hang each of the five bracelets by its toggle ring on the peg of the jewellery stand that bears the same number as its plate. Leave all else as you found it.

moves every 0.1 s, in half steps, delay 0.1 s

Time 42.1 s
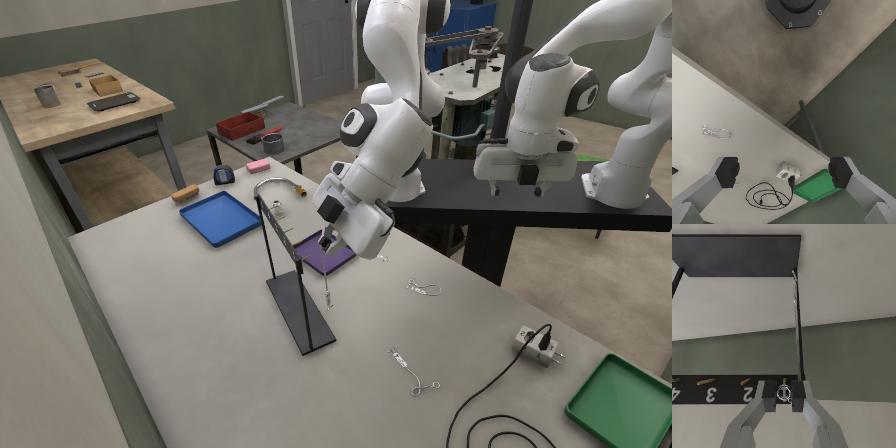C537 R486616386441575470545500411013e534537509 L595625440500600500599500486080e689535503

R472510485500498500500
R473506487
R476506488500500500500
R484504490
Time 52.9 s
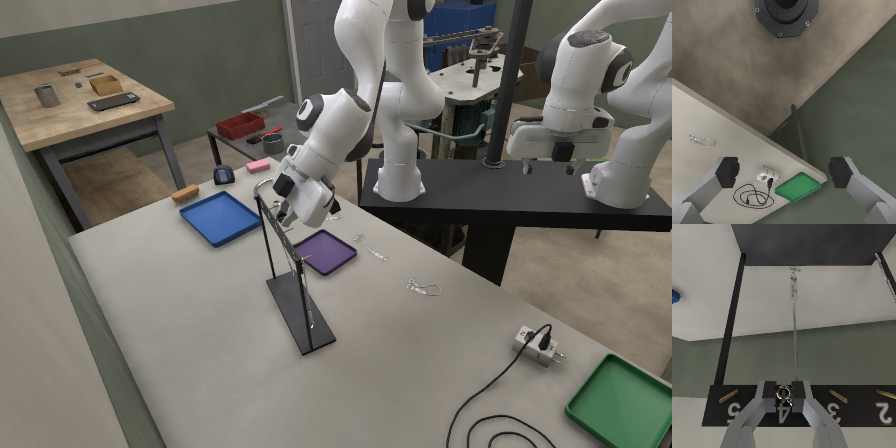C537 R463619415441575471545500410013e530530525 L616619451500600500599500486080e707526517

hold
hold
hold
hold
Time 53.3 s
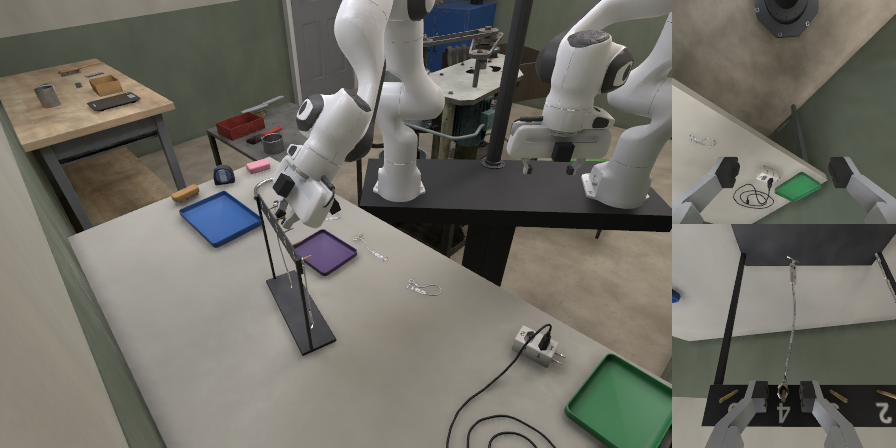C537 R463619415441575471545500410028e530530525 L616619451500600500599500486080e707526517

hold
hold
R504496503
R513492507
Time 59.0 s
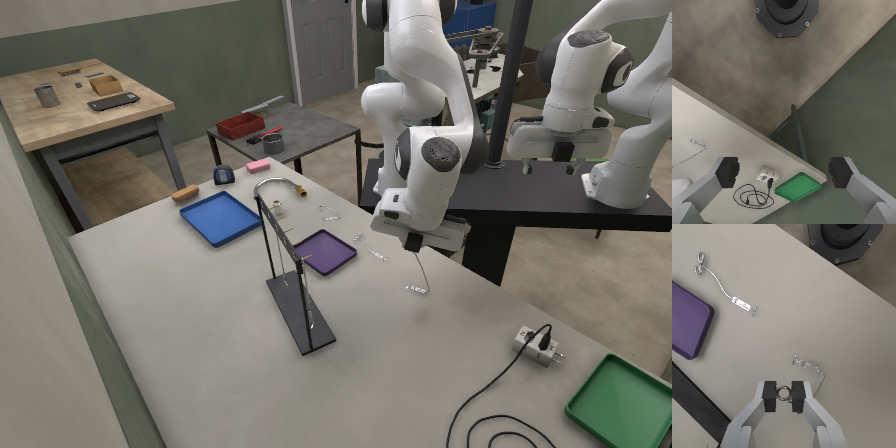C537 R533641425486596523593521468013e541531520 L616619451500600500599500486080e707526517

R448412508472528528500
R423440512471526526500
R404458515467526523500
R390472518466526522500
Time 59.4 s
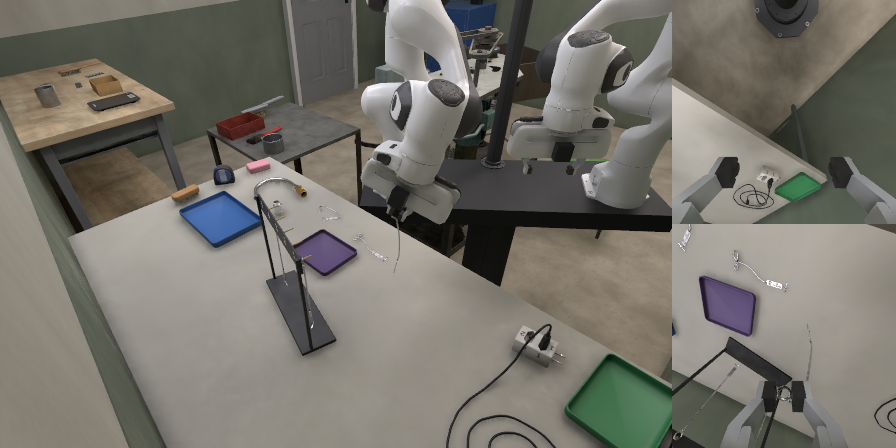C537 R519624427470595505578528444013e541526535 L616619451500600500599500486080e707526517

R384478519465526520500
R382480520465524520500
R382480520463524519500
R387482515462522517500
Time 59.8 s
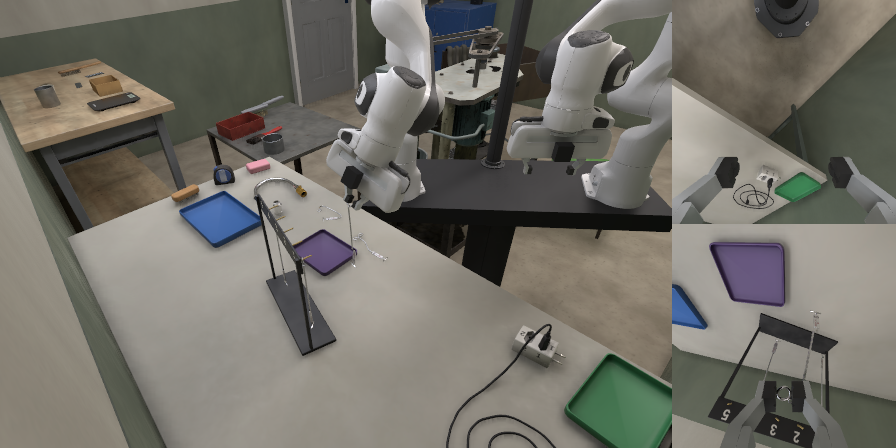C537 R493619431455589488561520423013e539525542 L616619451500600500599500486080e707526517

R393486510465520515500
R411490501471516513500
R432492494475512508500
R455496491483508506500
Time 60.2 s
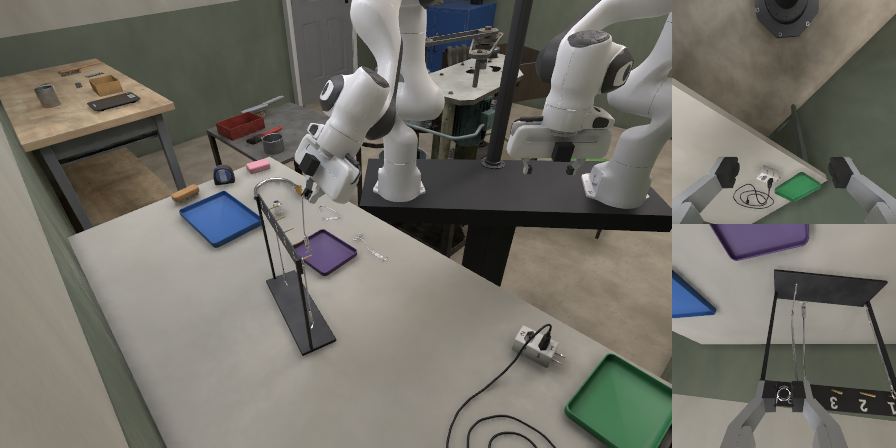C537 R472616432444579474547505412013e536525541 L616619451500600500599500486080e707526517

R473500491491504505500
R490502494496502502500
R497500499
hold
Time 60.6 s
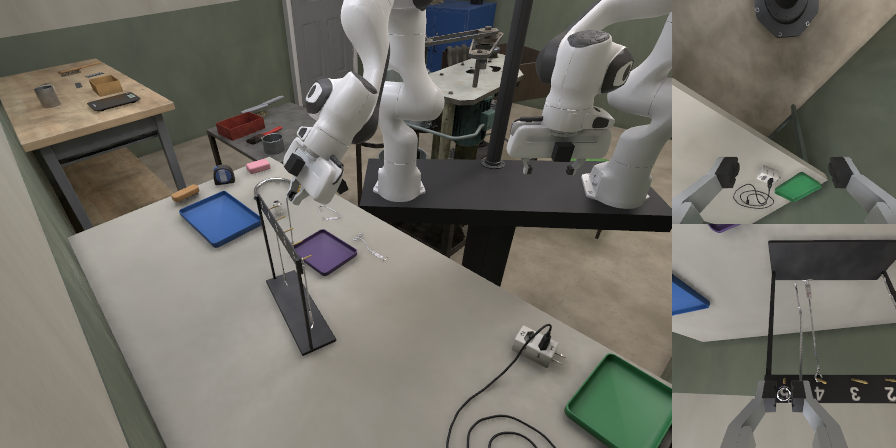C537 R467616430441576471544500410013e534526539 L616619451500600500599500486080e707526517

hold
hold
hold
hold
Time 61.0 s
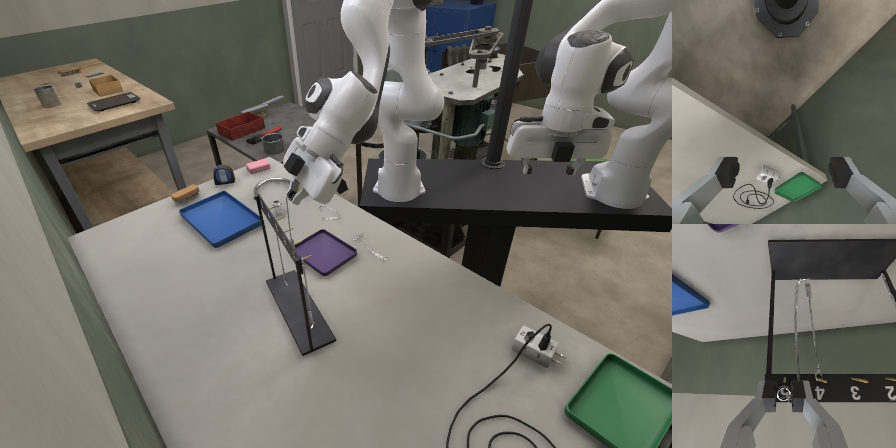C537 R467615431441576471544500410013e534526539 L616619451500600500599500486080e707526517

hold
hold
hold
hold
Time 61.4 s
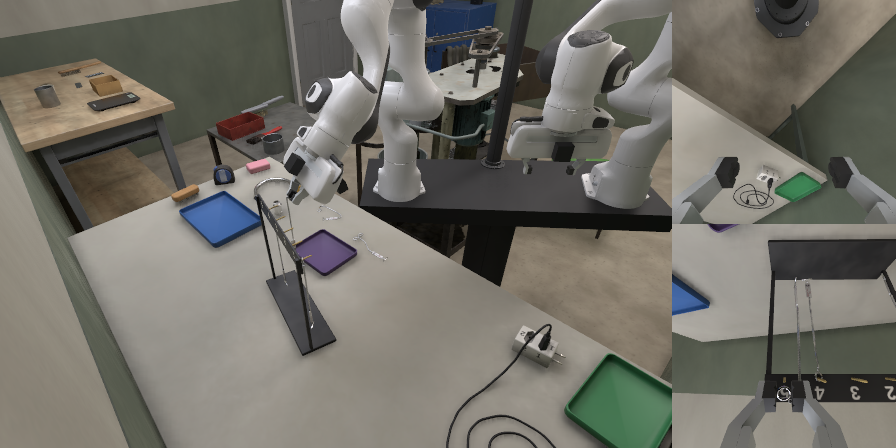C537 R467615431441576471544500410013e534526539 L616619451500600500599500486080e707526517

hold
hold
hold
hold
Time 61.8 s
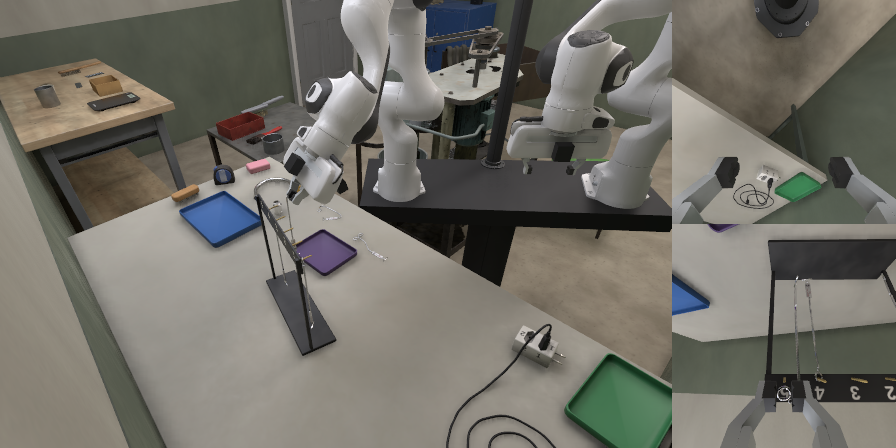C537 R467615431441576471544500410013e534526539 L616619451500600500599500486080e707526517

hold
hold
hold
hold
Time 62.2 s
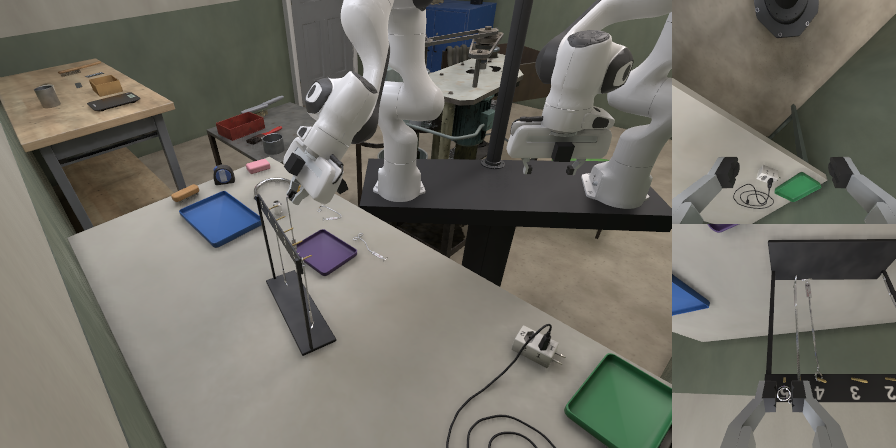C537 R467615431441576471544500410013e534526539 L616619451500600500599500486080e707526517

hold
hold
hold
hold
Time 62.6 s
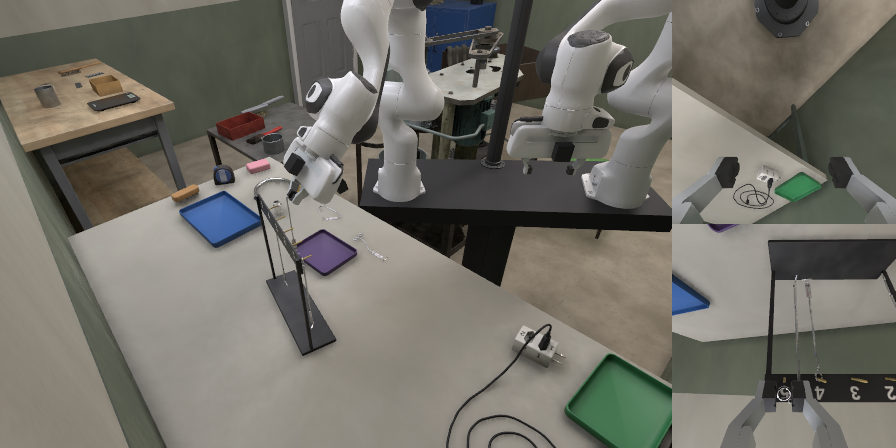C537 R467615431441576471544500410013e534526539 L616619451500600500599500486080e707526517

hold
hold
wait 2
R499500498
R494502496
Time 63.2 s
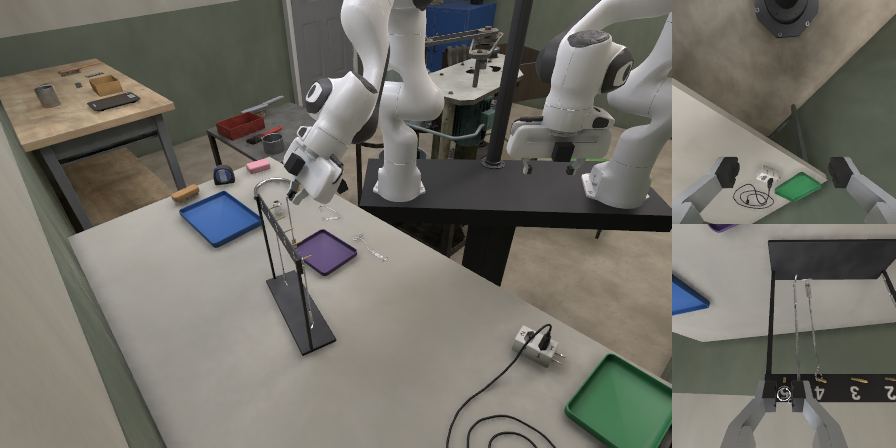C537 R467615431441576471544500410013e534526539 L616619451500600500599500486080e707526517

R487506493
R479510490
R476512488
R474508489
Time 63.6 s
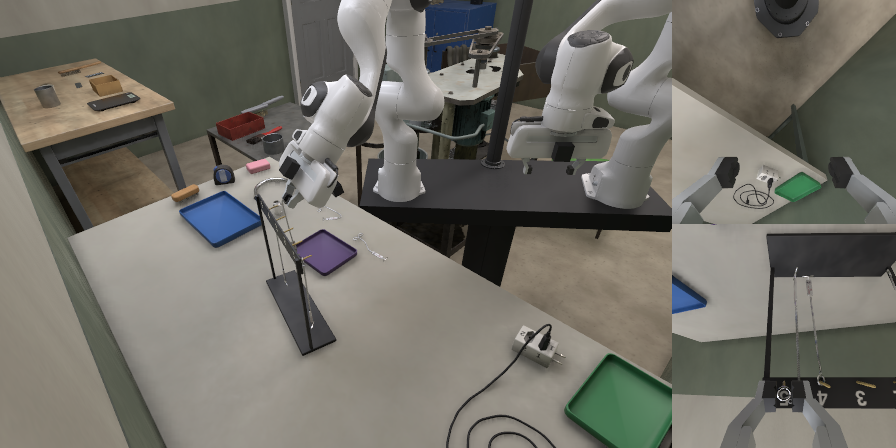C537 R464617429442576471544500410013e533526537 L616619451500600500599500486080e707526517

R478504491
R479502490498500501500
R482504491
R486506494
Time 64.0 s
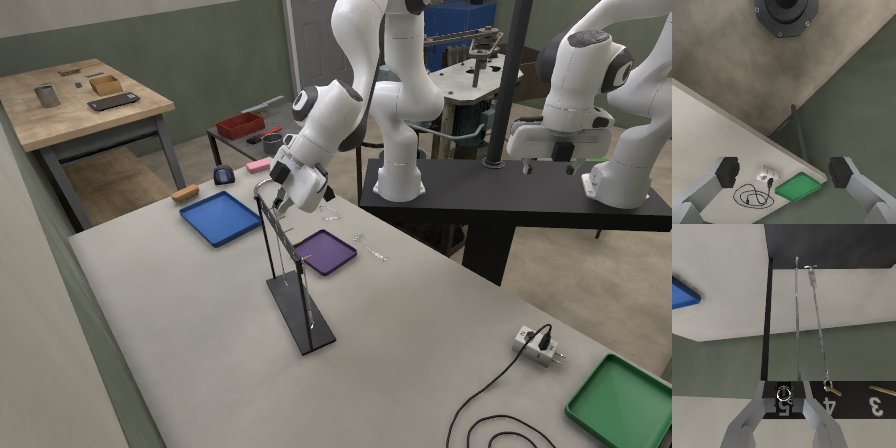C537 R459618426441576471544500410013e530528532 L616619451500600500599500486080e707526517

R491502496
R496502497
hold
R500500500
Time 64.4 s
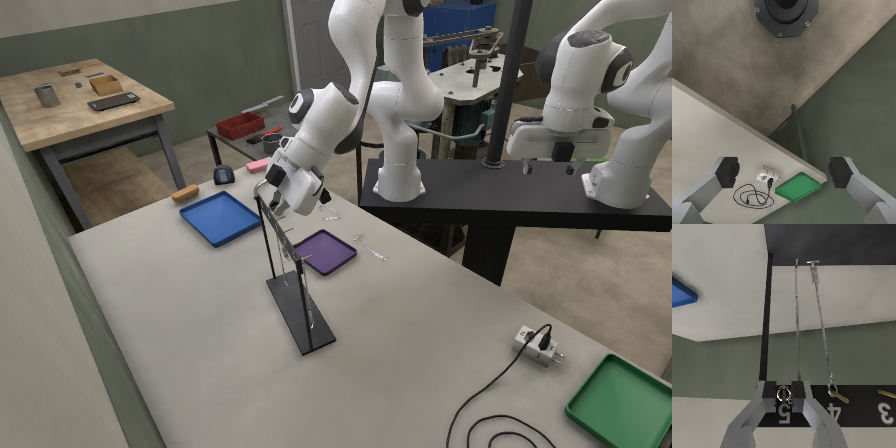C537 R457619426441576471544500410013e529528531 L616619451500600500599500486080e707526517

hold
R500500500500500500515
hold
hold
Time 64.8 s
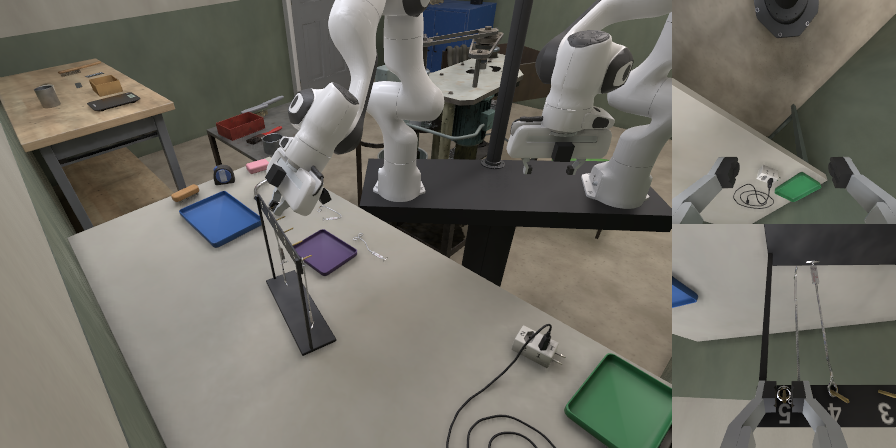C537 R457619426441575471544500410013e529528531 L616619451500600500599500486080e707526517

hold
hold
hold
R505496502
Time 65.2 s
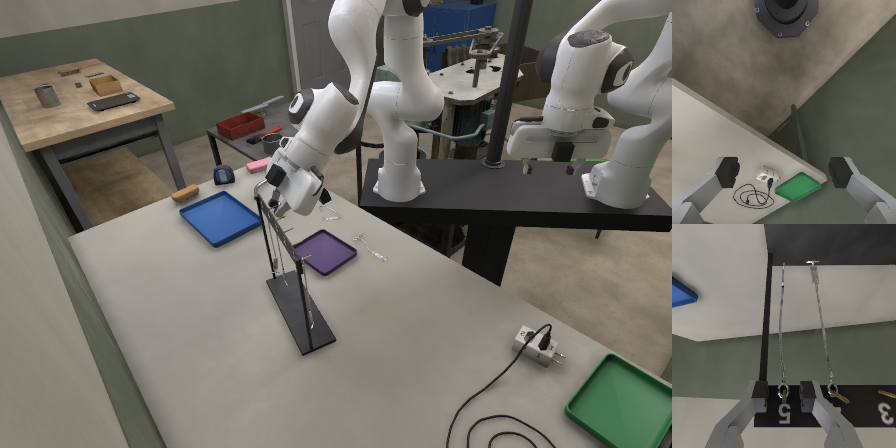C537 R457619426441575471544500410028e529528531 L616619451500600500599500486080e707526517

R513492507
R524486512
R533488517503500496495
R540496525506500490500
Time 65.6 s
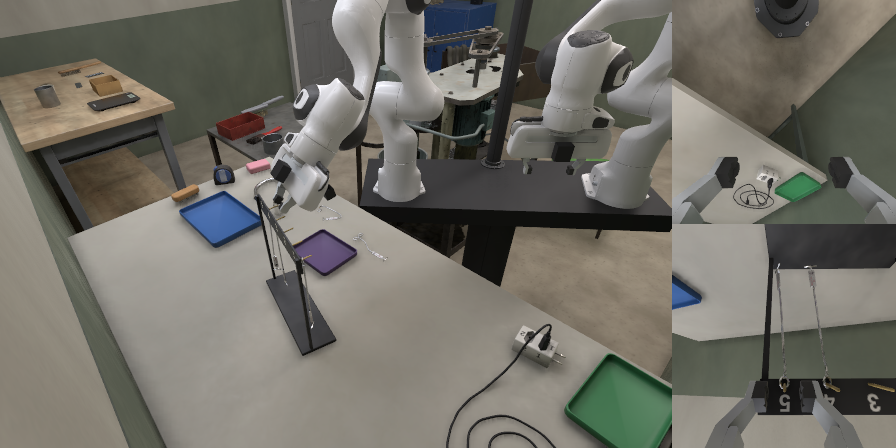C537 R462616428442576471544500410028e532527535 L616619451500600500599500486080e707526517

R543510532510498484500
R545532540515498477500
R546550542519498468496
R542560544522498464500
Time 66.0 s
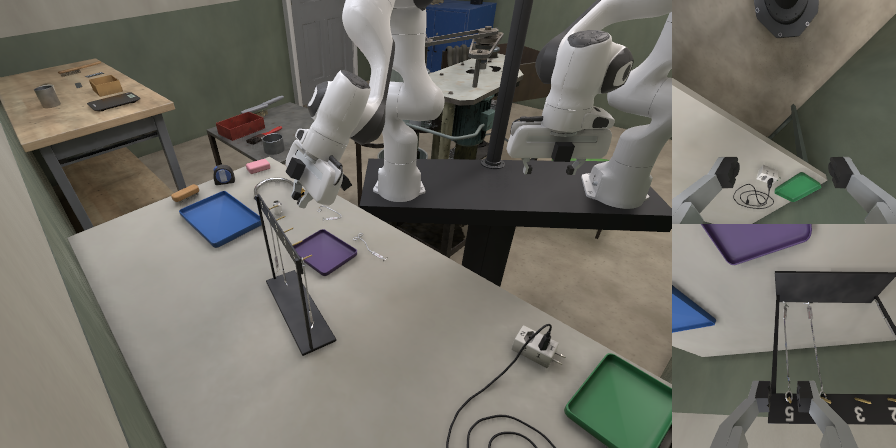C537 R472623436457588479546501411019e535526541 L616619451500600500599500486080e707526517

R541562544523498461500
R543562545523498461500
R545562544523496461500
R543562545520496460500
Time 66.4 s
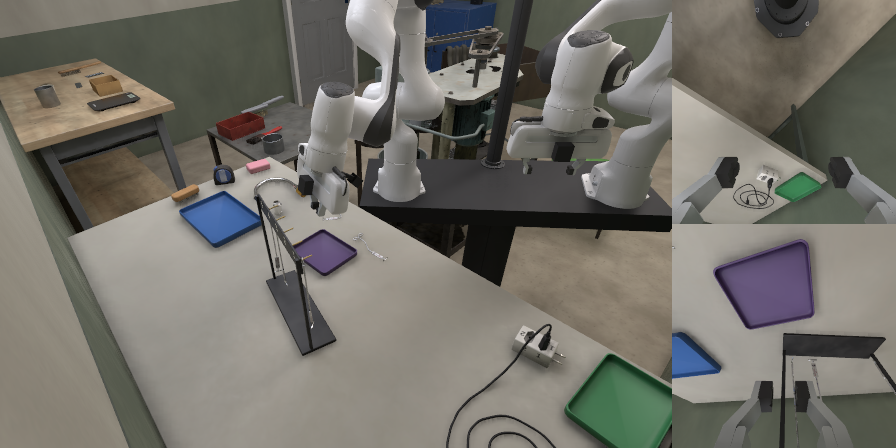C537 R481636446484599494549503413019e535526539 L616619451500600500599500486080e707526517

R543562545520498460500
R543560545520498465500
R542560544518498469500
R541560544515498472500
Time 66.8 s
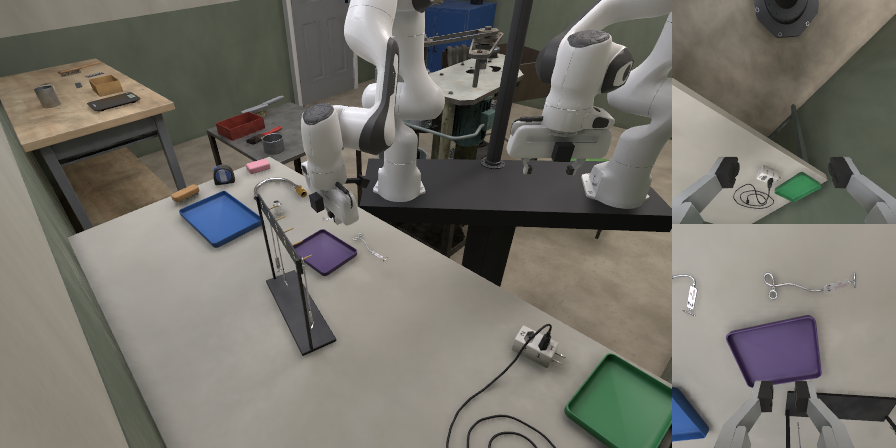C537 R491650456511599508552501414019e533527533 L616619451500600500599500486080e707526517

R538560544511498478500
R536554540508500485500
R531544534505500488500
R521530523505500493500
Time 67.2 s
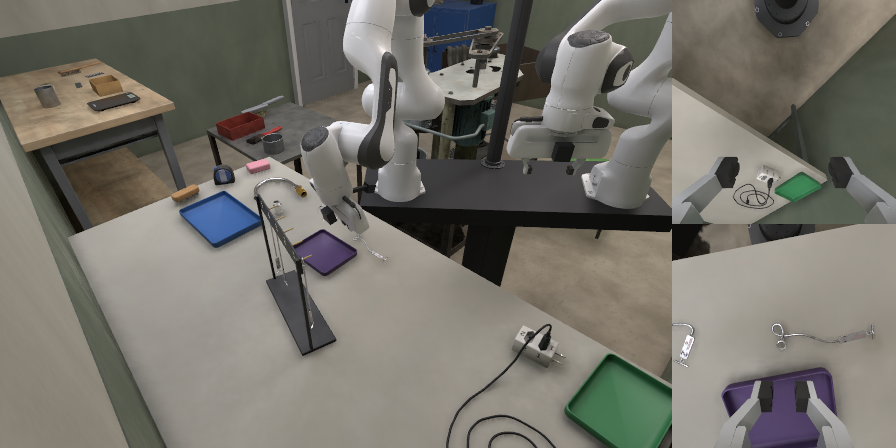C537 R499662465524596515553500415019e531529528 L616619451500600500599500486080e707526517

R512520514503500496500
R506510508
hold
hold
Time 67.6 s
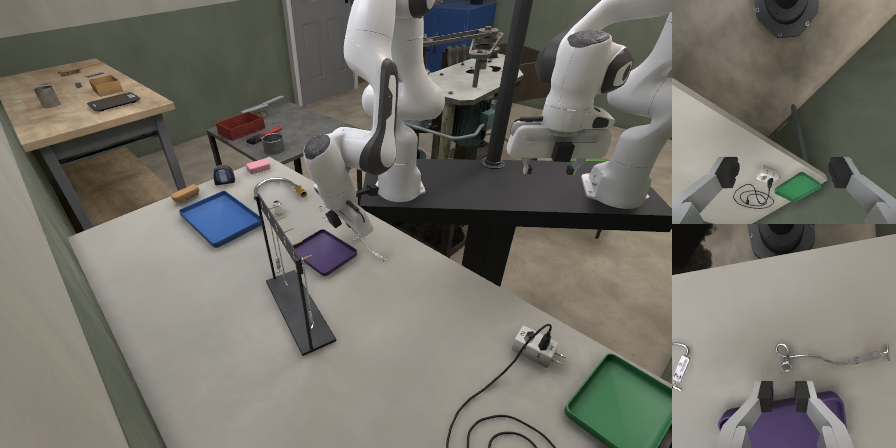C537 R501665467526595516553500415019e531529527 L616619451500600500599500486080e707526517

R499500498502500499500
hold
R500500500
hold
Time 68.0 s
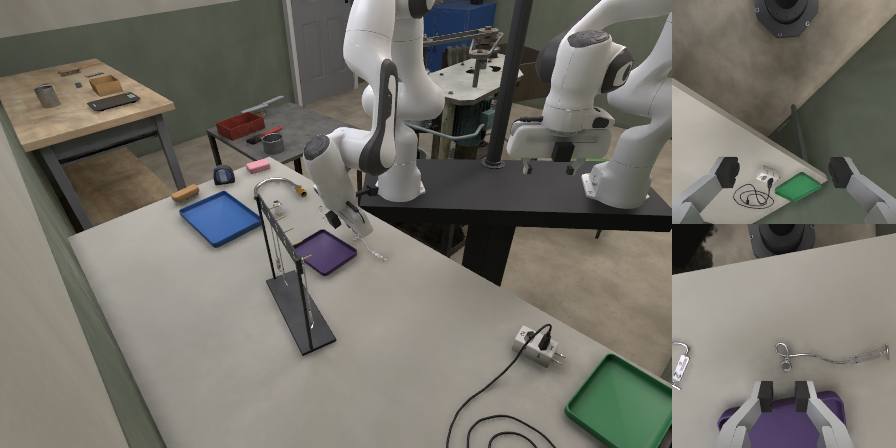C537 R501665467526595517553500415019e530529527 L616619451500600500599500486080e707526517

R505512502500506500500
R512530501500514500500
R513538503500514500500
R507532501500510500500
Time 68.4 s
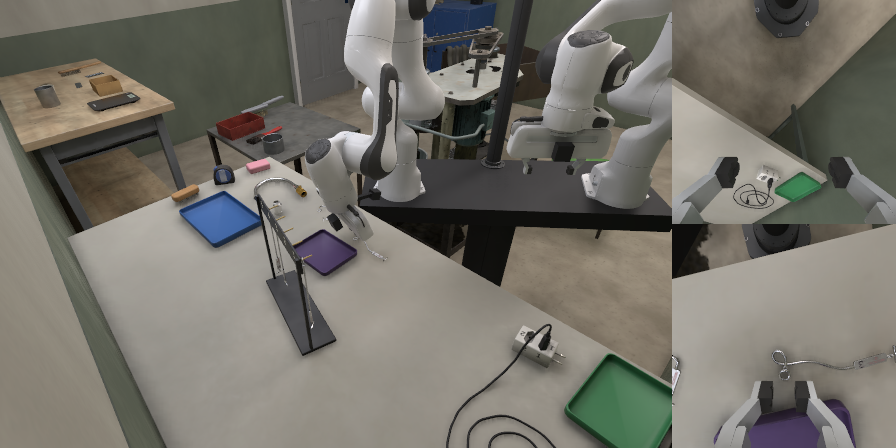C537 R502669467528595515547500412019e530530525 L616619451500600500599500486080e707526517

R504522500
R502512499498502501500
R501506502
R501504502
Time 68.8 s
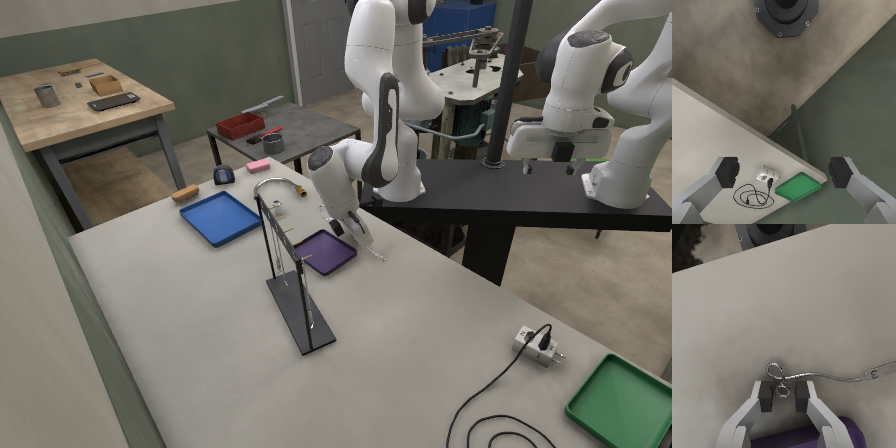C537 R503673467528595513544500410019e529532521 L616619451500600500599500486080e707526517

R500504500
hold
R500502500500500500495
hold
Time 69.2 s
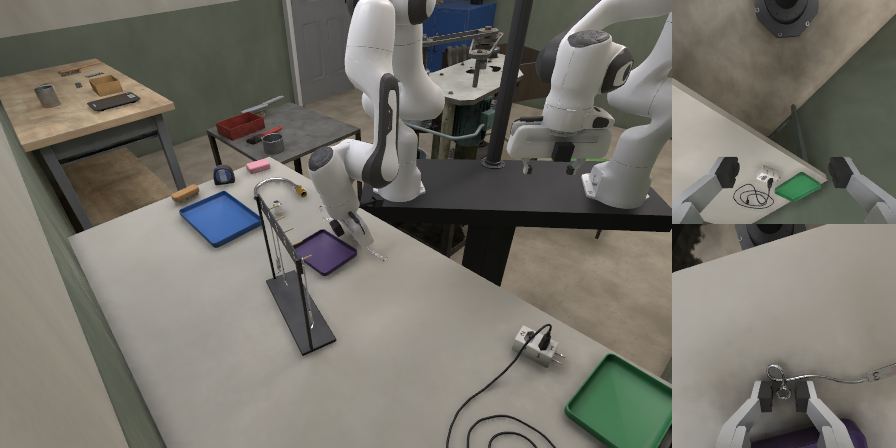C537 R503673467528595513544500410019e529532520 L616619451500600500599500486080e707526517

hold
hold
hold
R500502500500500500497
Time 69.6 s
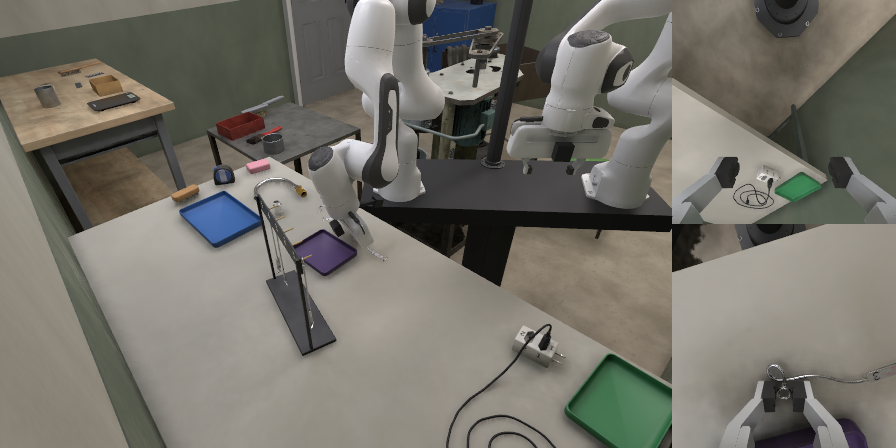C537 R503673467528595513544500410014e529532520 L616619451500600500599500486080e707526517

hold
R500502500500500500496
hold
R500502500500500500505
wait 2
R500496500
R500488500
R499466498498500505500
